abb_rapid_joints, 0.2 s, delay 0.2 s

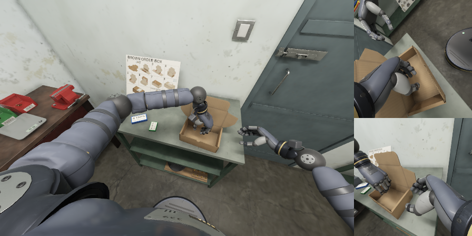R joints 3 56 -17 111 92 -33 16, 489 -204 981, 2 78 -62, 99 8 13, 40, tips 15 19 124, 21 74 125, 4 74 125, -12 75 121, -28 77 109. L joints 71 18 -82 85 81 -74 -32, 502 0 942, 3 31 -95, 9 95 31, 24, tips 15 -27 124, 21 -66 125, 4 -66 125, -12 -67 122, -27 -68 109. Torso joints 768. Base. Head 15 50. Camera 125 20 1475, 62 17 -77, 26 -97 0
T_ROB_R: MoveAbsJ [3.0,56.5,-16.6,110.8,91.8,-33.2,16.1], vmax, fine, tool0;
T_ROB_R: g_MoveTo 39.8;
T_ROB_R: Set_thumb [14.9,19.4,124.2];
T_ROB_R: Set_index [20.8,74.2,125.1];
T_ROB_R: Set_middle [4.3,74.3,125.4];
T_ROB_R: Set_ring [-12.3,74.8,121.5];
T_ROB_R: Set_little [-28.0,77.2,108.8];
T_ROB_L: MoveAbsJ [70.7,18.5,-81.7,85.0,81.3,-73.8,-31.5], vmax, fine, tool0;
T_ROB_L: g_MoveTo 23.9;
T_ROB_L: Set_thumb [15.2,-27.2,124.5];
T_ROB_L: Set_index [21.0,-66.4,125.1];
T_ROB_L: Set_middle [3.6,-65.9,124.8];
T_ROB_L: Set_ring [-12.2,-66.6,121.6];
T_ROB_L: Set_little [-27.3,-68.5,108.6];
Set_torso [767.5];
Set_base [0.0,0.0,0.0];
Set_head [15.0,50.0];

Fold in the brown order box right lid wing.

T_ROB_R: MoveAbsJ [-1.4,58.2,-14.5,112.9,86.9,-27.3,34.6], vmax, fine, tool0;
T_ROB_R: g_MoveTo 39.6;
T_ROB_R: Set_thumb [15.1,18.8,123.7];
T_ROB_R: Set_index [20.9,74.2,125.9];
T_ROB_R: Set_little [-28.2,76.7,109.0];
T_ROB_L: g_MoveTo 24.0;
T_ROB_L: Set_thumb [15.0,-27.3,124.5];
T_ROB_L: Set_middle [3.6,-65.9,124.4];
T_ROB_L: Set_little [-27.2,-68.5,108.6];
Set_base [-0.2,0.0,0.0];
